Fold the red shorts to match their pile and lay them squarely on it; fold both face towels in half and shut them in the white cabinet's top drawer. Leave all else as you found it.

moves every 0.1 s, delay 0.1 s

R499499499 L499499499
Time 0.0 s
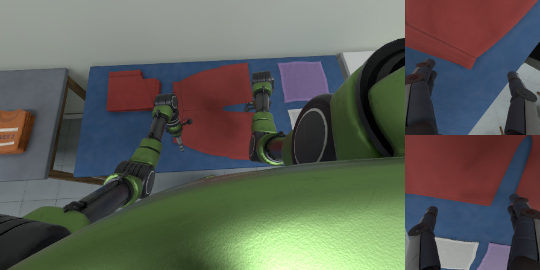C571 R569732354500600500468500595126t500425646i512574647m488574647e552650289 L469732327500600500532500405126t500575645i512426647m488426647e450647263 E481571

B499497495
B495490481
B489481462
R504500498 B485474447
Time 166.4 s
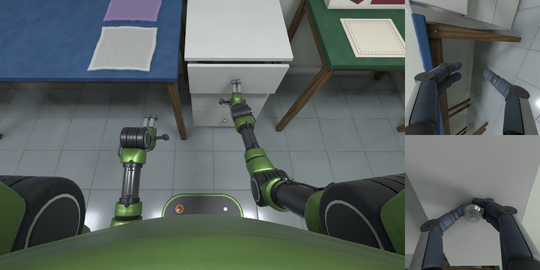C566 R541698408500502600500400502010t500482643i512508644m488512644e552651271 L447689345500557582501582443039t500529646i512472647m488472647e445652223 E500566

hold
R501498497
R501498491
R501498483
R501499477
R501499474
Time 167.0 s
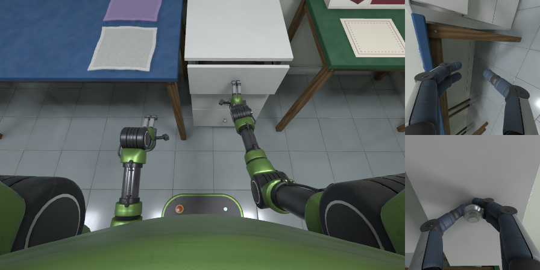C566 R541698405500502600500400502010t500482643i512508644m488512644e553652267 L447689344500558582501582442039t500529646i512472647m488472647e445652223 E500566

R501499474
R501499475
R501499475
R501499475
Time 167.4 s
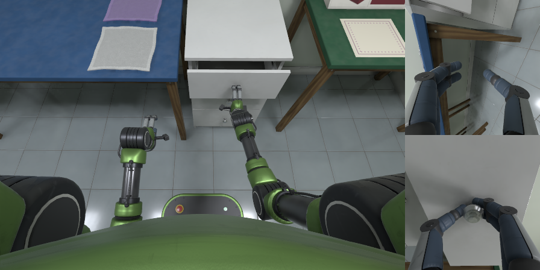C566 R541698399500502600500400502010t500483643i512508644m488512644e554653262 L447689345500557582501582443039t500529646i512472647m488472647e445652223 E500566

R501499474
R501499474
R501499474
R501499474
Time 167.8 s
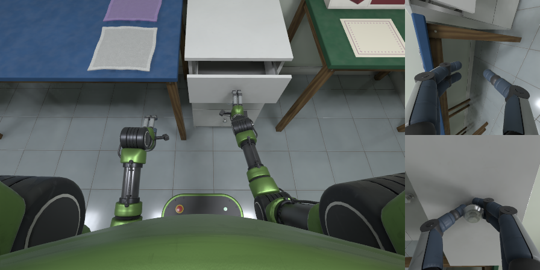C566 R541698392500502600500400502010t500483643i512508644m488512644e555654254 L447689345500557582501582443039t500529646i512472647m488472647e445652223 E500566

R501499474
R501499474
R501499474
R501499474
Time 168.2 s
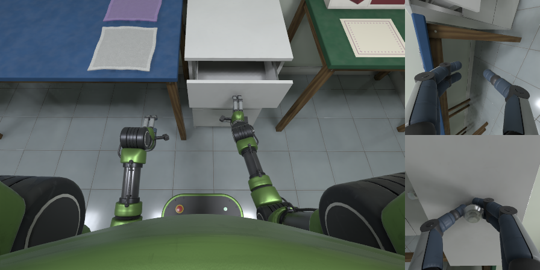C566 R541698384500502600500400502010t500483643i512508644m488512644e556655247 L447689345500557582501582443039t500529646i512472647m488472647e445652223 E500566

R501499475
R501499474
R501499474
R501499474
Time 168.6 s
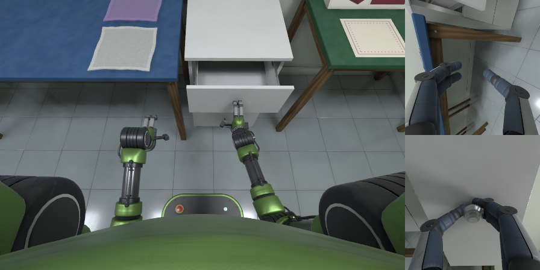C566 R541698376500502600500400502010t500483643i512508644m488512644e558654238 L447689345500557582501582443039t500529646i512472647m488472647e445652223 E500566

R501499474
R501499475
R501499474
R501499476
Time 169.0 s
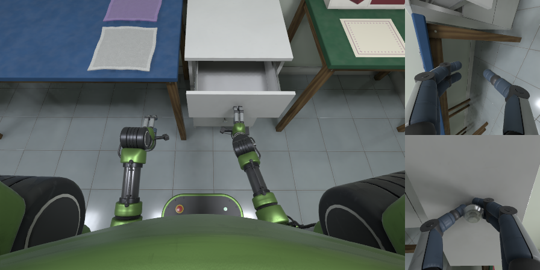C566 R541698368500502600500400502010t500483643i512508644m488512644e559653232 L447689345500557582501582443039t500529646i512472647m488472647e445652224 E500566

R501499481
hold
hold
hold
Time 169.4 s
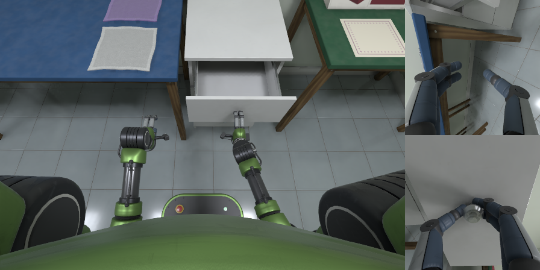C566 R541698363500502600500400502010t500483643i512508644m488512644e560653228 L447689345500557582501582443039t500529646i512472647m488472647e445652224 E500566

hold
R501499497
R501499494
R501499492
R501499490
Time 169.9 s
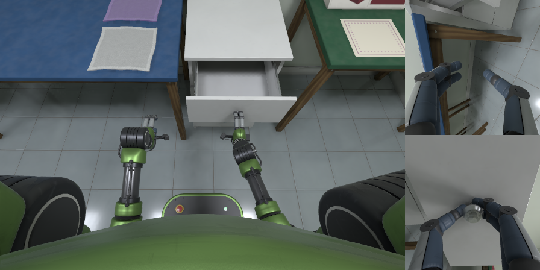C566 R541698363500502600500400502010t500483643i512508644m488512644e561653227 L447689345500558582501582442039t500529646i512472647m488472647e445652224 E500566

R501499490
R501499490
R501499490
R501499490
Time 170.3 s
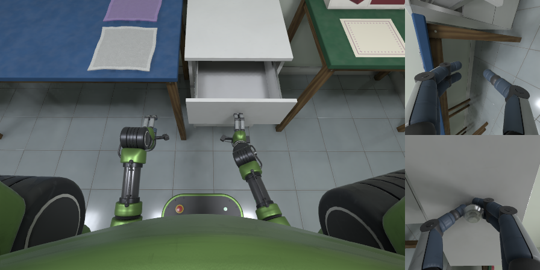C566 R541698360500502600500400502010t500483643i512508644m488512644e561652225 L447689345500557582501582443039t500529646i512472647m488472647e445652224 E500566

R501499490
R501499490
R501499490
R501499490
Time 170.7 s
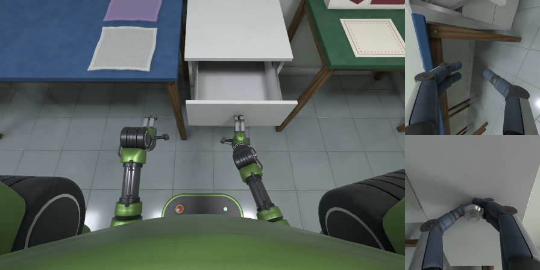C566 R541698358500502600500400502010t500483643i512508644m488512644e562651223 L447689345500557582501582443039t500529646i512472647m488472647e445652224 E500566

R501500490
R501500489
R501499489
R501499489
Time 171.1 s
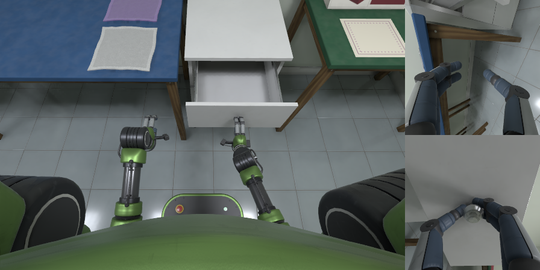C566 R541698355500502600500400502010t500483643i512508644m488512644e563651221 L447689345500557582501582443039t500529646i512472647m488472647e445652224 E500566

R501499490
R501500490
R501500490
R501500490
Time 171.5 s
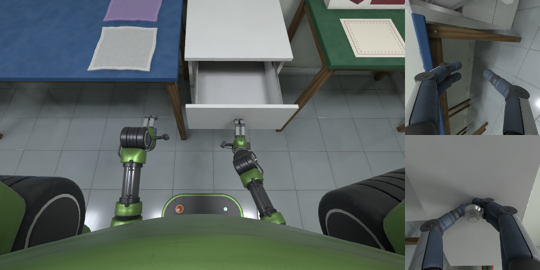C566 R541698353500502600500400502010t500483643i512508644m488512644e564650220 L447689345500557582501582443039t500529646i512472647m488472647e445652224 E500566

R501500489
R501499489
R501499490
R501500490
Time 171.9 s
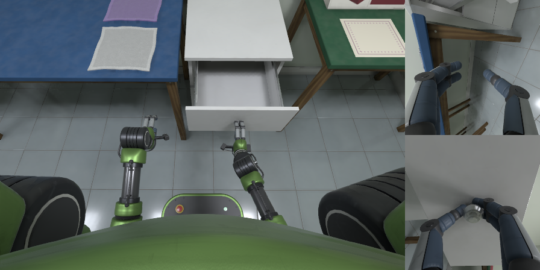C566 R541698350500502600500400502010t500483643i512508644m488512644e565649217 L447689345500557582501582443039t500529646i512472647m488472647e445652224 E500566

R501500490
R501500490
R501500489
R501500490
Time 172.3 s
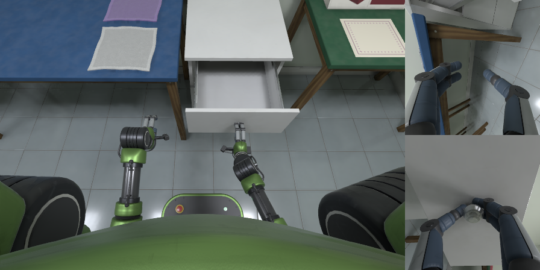C566 R541698348500502600500400502010t500483643i512508644m488512644e566649216 L447689345500557582501582443039t500529646i512472647m488472647e445652224 E500566

R501500490
R501500490
R501500490
R501500489
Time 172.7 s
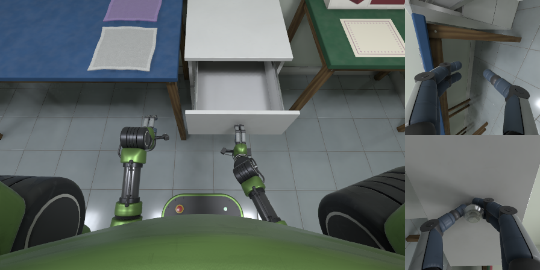C566 R541698346500502600500400502010t500483643i512508644m488512644e567648214 L447689345500557582501582443039t500529646i512472647m488472647e445652224 E500566

R501500489
R501500490
R501500490
R501500490
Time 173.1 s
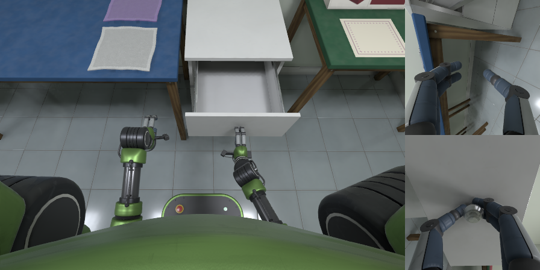C566 R541698343500502600500400502010t500483643i512508644m488512644e569647212 L447689345500557582501582443039t500529646i512472647m488472647e445652224 E500566

R501500490
R501500489
R501500490
R501500490
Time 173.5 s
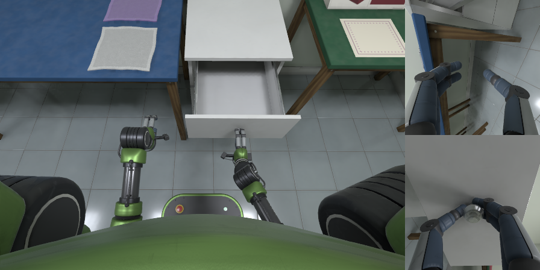C566 R541698340500502600500400502010t500483643i512508644m488512644e570646211 L447689345500557582501582443039t500529646i512472647m488472647e445652224 E500566

R501500490
R501500490
R501500489
R501500490
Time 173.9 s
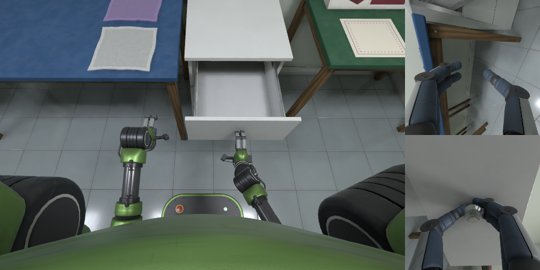C566 R541698338500502600500400502010t500483643i512508644m488512644e572645209 L447689345500557582501582443039t500529646i512472647m488472647e445652224 E500566

R501500490
R501500490
R501500490
R501500489
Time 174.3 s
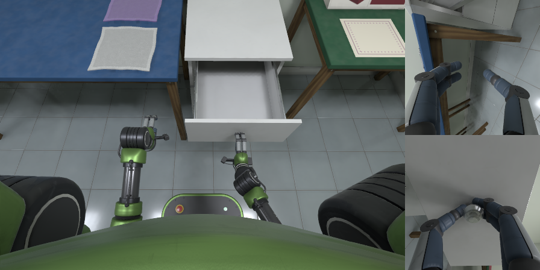C566 R541698335500502600500400502010t500483643i512508644m488512644e573644208 L447689345500557582501582443039t500529646i512472647m488472647e445652224 E500566

R501500490
R501500490
R501500490
R502500490
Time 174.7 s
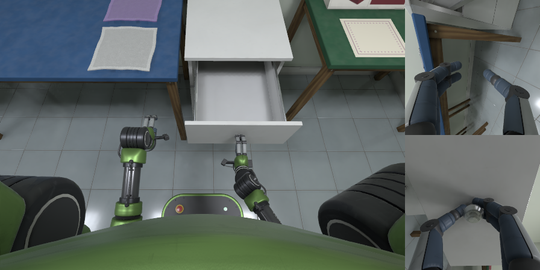C566 R541698333500502600500400502010t500483643i512508644m488512644e575644207 L447689345500557582501582443039t500529646i512472647m488472647e445652224 E500566

R502500490
R501500489
R501500489
R501500490
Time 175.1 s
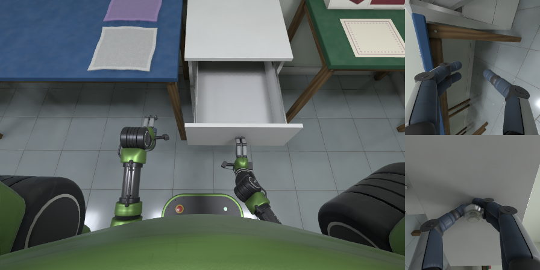C566 R541699330500502600500400502010t500483643i512508644m488512644e578642206 L447689345500557582501582443039t500529646i512472647m488472647e445652224 E500566

R501500490
R501500490
R502500490
R502500490
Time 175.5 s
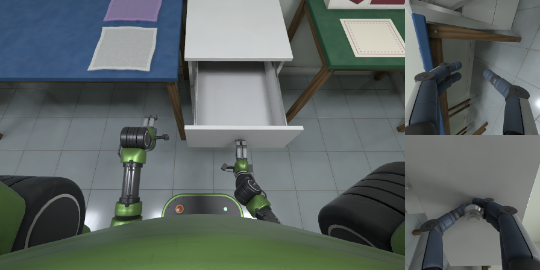C566 R541699328500502600500400502010t500483643i512508644m488512644e580642206 L447689345500557582501582443039t500529646i512472647m488472647e445652224 E500566

R502500490
R501500490
R501500490
R501500490
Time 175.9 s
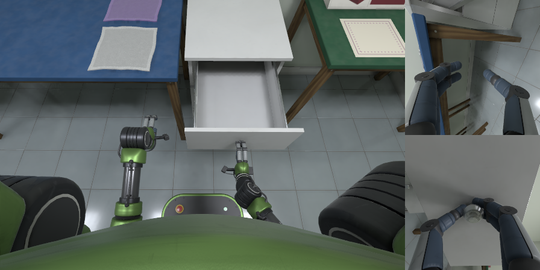C566 R541699325500502600500400502010t500483643i512508644m488512644e583640205 L447689345500557582501582443039t500529646i512472647m488472647e445652224 E500566

R502500490
R502500490
R502500490
R502500491
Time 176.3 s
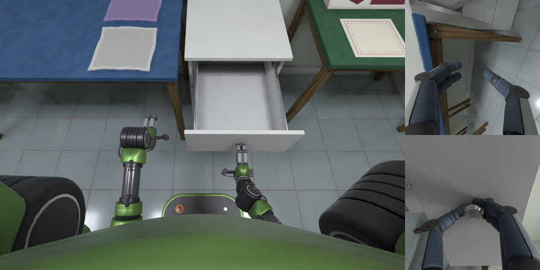C566 R541699323500502600500400502010t500483643i512508644m488512644e585640205 L447689345500557582501582443039t500529646i512472647m488472647e445652224 E500566

R502500493
hold
hold
hold
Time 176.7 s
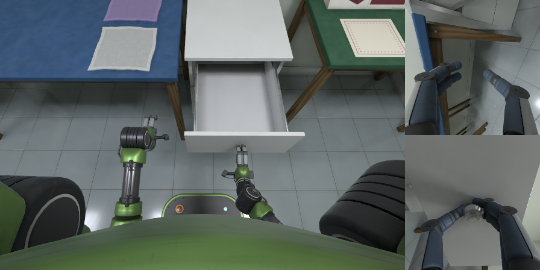C566 R541699322500502600500400502010t500483643i512508644m488512644e588639206 L447689345500557582501582443039t500529646i512472647m488472647e445652224 E500566

hold
B498500500
B496500500
B494500500
B492500500
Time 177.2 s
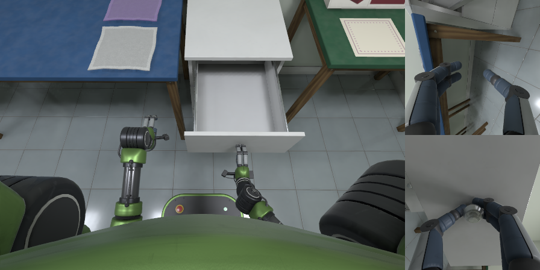C566 R541699322500502600500400502010t500483643i512508644m488512644e588639206 L447689345500558582501582442039t500529646i512472647m488472647e445652224 E500566

B490500500
B488500500
B487500500
B486500500
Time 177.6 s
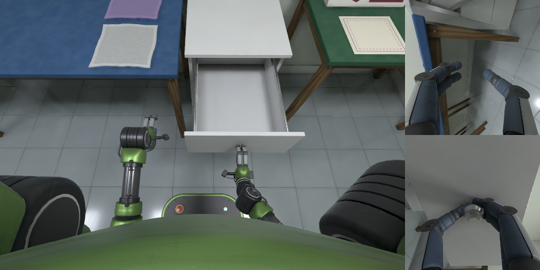C566 R541699322500502600500400502010t500483643i512508644m488512644e588639206 L447689345500557582501582443039t500529646i512472647m488472647e445652224 E500566

B485500500
B484500500
B484500500
B484500499
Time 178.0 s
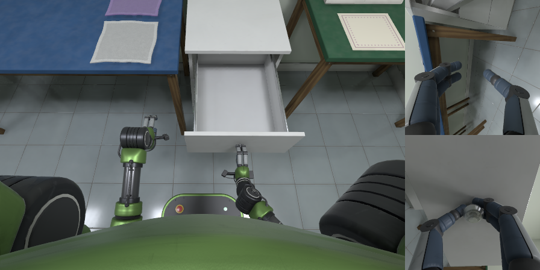C566 R541699322500502600500400502010t500483643i512508644m488512644e588639206 L447689345500557582501582443039t500529646i512472647m488472647e445652224 E500566

B484500499
B484500500
R502500497 B485500500
B487500500
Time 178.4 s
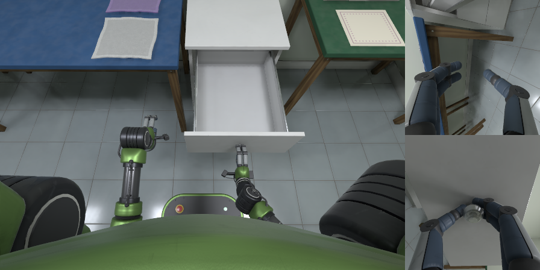C566 R541699322500502600500400502010t500483643i512508644m488512644e588639206 L447689345500557582501582443039t500529646i512472647m488472647e445652224 E500566

B489500500
B490500500
B491500500
B493500500
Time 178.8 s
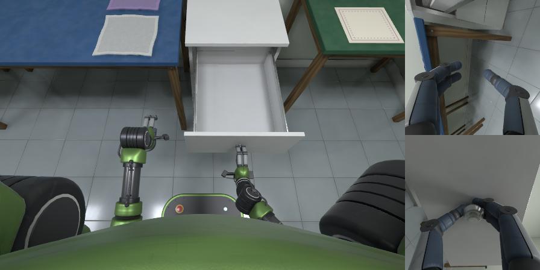C566 R541699321500502600500400502010t500483643i512508644m488512644e588639207 L447689345500557582501582443039t500529646i512472647m488472647e445652224 E500566

B496500500
hold
R502500499
hold
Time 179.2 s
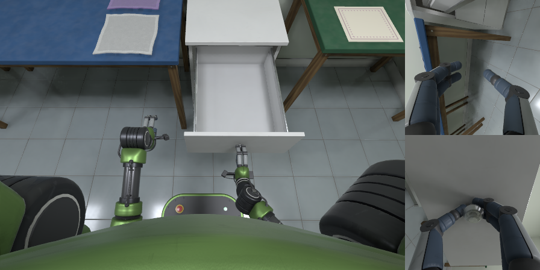C566 R541699322500502600500400502010t500483643i512508644m488512644e588639207 L447689345500557582501582443039t500529646i512472647m488472647e445652224 E500566

hold
R500500500
hold
hold
hold
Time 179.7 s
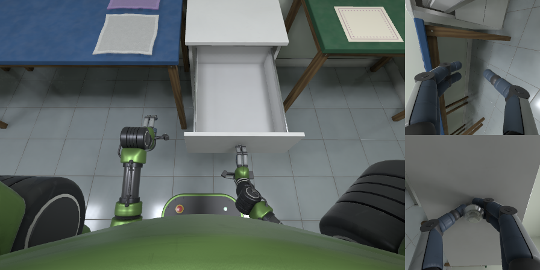C566 R540699321500502600500400502010t500483643i512508644m488512644e588639207 L447689345500557582501582443039t500529646i512472647m488472647e445652224 E500566

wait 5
Rt500515494i500489496m500490496
Rt500503499i500498499m500498499
Rt500499500i500501500m500501500
Rt500497500i500502500m500502500
Rt500497500i500503500m500503500
Rt500493501i500509501m500508501
Rt500481502i500525502m500521502
Rt500477502i500530502m500525502
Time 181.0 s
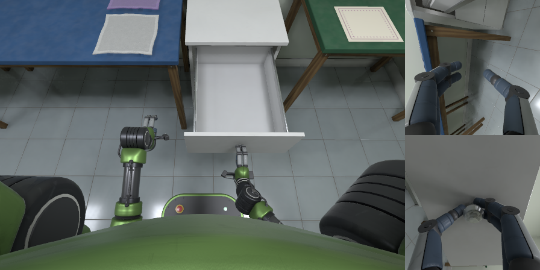C566 R541699321500503600500400503016t500479643i512511644m488515644e588639207 L447689345500557582501582443039t500529646i512472647m488472647e445652224 E500566

Rt500479501i500531501m500526502
R499499501t500495501i500524500m500520501
Rt500505501i500516500
hold
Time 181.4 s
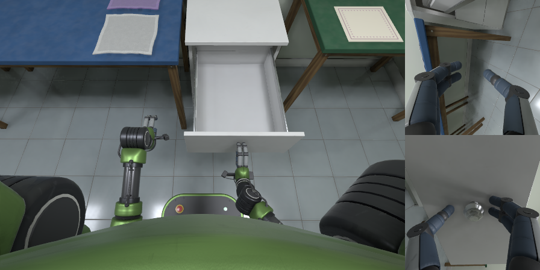C566 R541699321500502600500400502066t500457645i512541646m488539646e588639207 L447689345500557582501582443039t500529646i512472647m488472647e445652224 E500566

Rt500505500i500492501m500504501
Ri500487501m500502501
Ri500486501m500499502
Ri500488500m500497501
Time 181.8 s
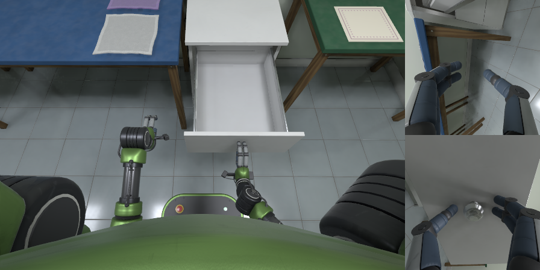C566 R541699321500502600500400502061t500464646i512541646m488544646e589639207 L447689345500557582501582443039t500529646i512472647m488472647e445652224 E500566

Ri500491500m500495501
Ri500497500m500494501
R499500499i500501500m500492500
R499499496498499500500m500491500
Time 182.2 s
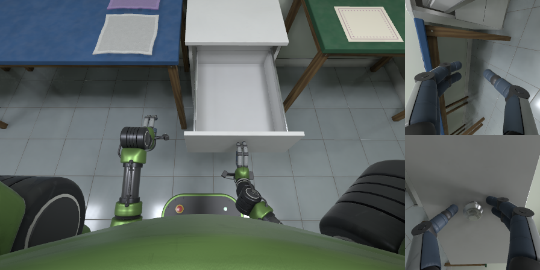C566 R541698321500502600500400502056t500464646i512532647m488543647e589639207 L447689345500557582501582443039t500529646i512472647m488472647e445652224 E500566

R499499493497499500500m500491499
R499498489496500500500m500497499
R499497487496500500500
R498497486496500500500m500501500
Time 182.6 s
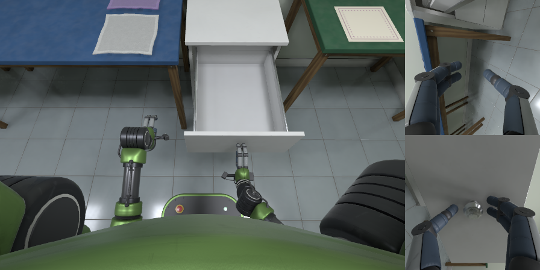C566 R540698319500505600500400505052t500464646i512534646m488533647e593637207 L447689345500557582501582443039t500529646i512472647m488472647e445652224 E500566

R498498486
R499498487497500499500
R499498488497500499500
R499498490497500500500
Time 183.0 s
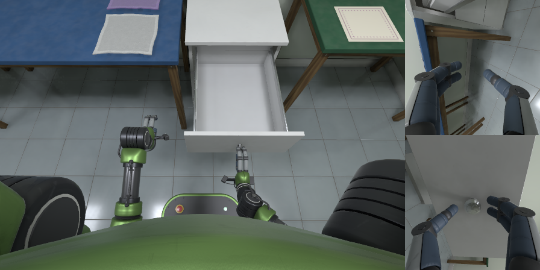C566 R540698314499509600500400509053t500464646i512534646m488534647e599636211 L447689345500557582501582443039t500529646i512472647m488472647e445652224 E500566

R499498493498500500500
hold
hold
hold
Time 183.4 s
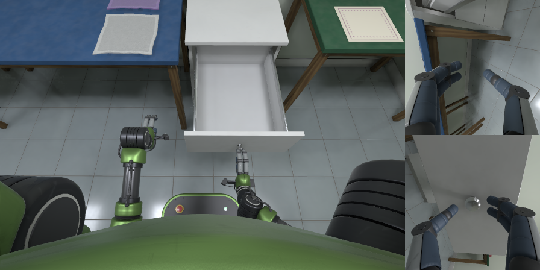C566 R540697312499511599500401511053t500464646i512534646m488534647e602635213 L447689345500557582500582443039t500529646i512472647m488472647e444652224 E500566

hold
R499499500 L500498500
R499496500e500496500 L500495500e500496500
R499491500e500491500 L500491500e500491500
R500486500e500485500 L500486500e500485500
